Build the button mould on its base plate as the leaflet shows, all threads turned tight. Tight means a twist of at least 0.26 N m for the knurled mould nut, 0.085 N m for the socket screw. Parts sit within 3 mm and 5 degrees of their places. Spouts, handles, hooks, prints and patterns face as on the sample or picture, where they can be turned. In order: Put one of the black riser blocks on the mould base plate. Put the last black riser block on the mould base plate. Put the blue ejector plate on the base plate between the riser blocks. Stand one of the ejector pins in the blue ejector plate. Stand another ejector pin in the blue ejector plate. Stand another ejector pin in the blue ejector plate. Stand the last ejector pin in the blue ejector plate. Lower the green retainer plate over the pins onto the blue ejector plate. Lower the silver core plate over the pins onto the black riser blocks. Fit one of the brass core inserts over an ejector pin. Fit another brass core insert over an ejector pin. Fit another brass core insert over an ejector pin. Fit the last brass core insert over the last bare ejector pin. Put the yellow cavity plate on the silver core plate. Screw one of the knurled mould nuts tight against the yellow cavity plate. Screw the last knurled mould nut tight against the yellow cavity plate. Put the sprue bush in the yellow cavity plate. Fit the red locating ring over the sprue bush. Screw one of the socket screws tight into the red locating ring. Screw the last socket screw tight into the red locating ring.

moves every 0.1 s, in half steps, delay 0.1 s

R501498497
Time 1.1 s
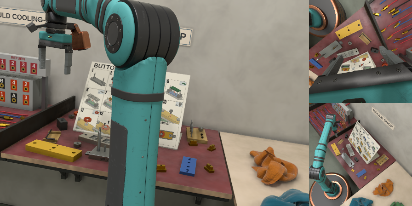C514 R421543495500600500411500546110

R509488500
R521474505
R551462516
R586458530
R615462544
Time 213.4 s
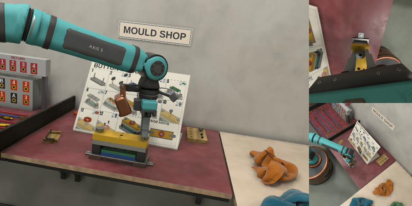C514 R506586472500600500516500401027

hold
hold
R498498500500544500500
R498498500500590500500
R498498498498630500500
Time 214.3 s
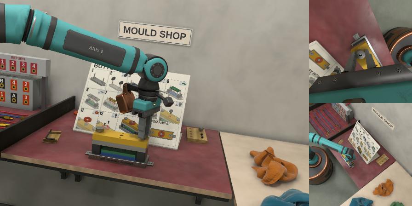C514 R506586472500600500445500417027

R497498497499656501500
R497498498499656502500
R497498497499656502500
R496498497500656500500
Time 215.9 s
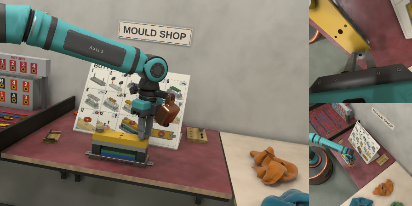C514 R506587472500600499575500566027

R496498499502656501500
R496498500502656501500
R496498501500656500500
R496498500500656500500
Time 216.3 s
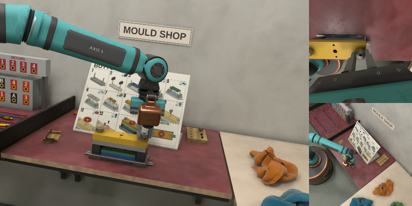C514 R506587472500600500599500489027

R496498501500650500500
R496498500500612500500
hold
hold
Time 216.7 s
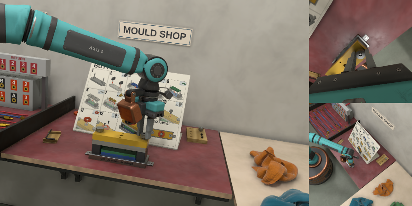C514 R506587472500600500571500429027

hold
hold
hold
R497498500500500500510
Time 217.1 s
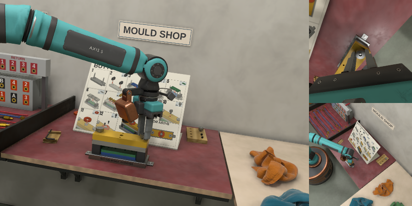C514 R506587472500600500562500421027

R497498500500500500508
hold
hold
R498498499501492498500
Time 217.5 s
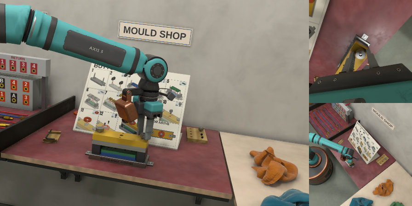C514 R506587472500600500561500421035

R498498499501454498500
R498498499500408500500
R498496499500370500500
R497496500500352500500
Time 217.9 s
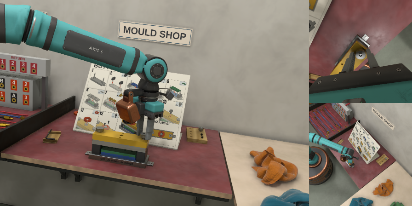C514 R506587472500600500574500433035

R497496499500346500500
R497496499499344498500
R498496498500342498500
R498498500500342498500
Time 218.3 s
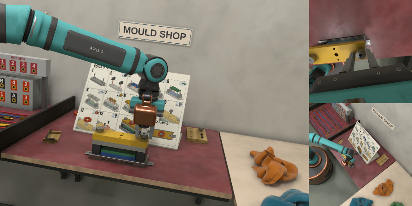C514 R506587472500600500600500506035

R498498499500342500500
R498498499500342500500
R498496499500342500500
R497496500500342500500
